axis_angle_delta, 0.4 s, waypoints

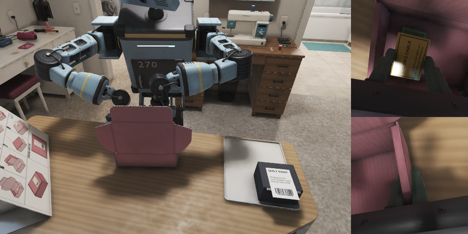R 538 -127 26, 60 -1 -80, -1 -100 1, 9. L 522 38 88, 23 1 -97, -1 -100 -2, 49. Base. Camera 1178 97 669, -80 -1 -59, -1 100 1

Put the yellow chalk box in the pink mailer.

right position: 0.0 -0.2 -0.5; rotation: -0.35 -0.91 -0.22 1.3; gripper: 0.0
left position: 0.0 -0.3 -4.3; rotation: -0.49 -0.20 -0.85 0.8; gripper: 6.4
base: 0.0 0.0 0.0
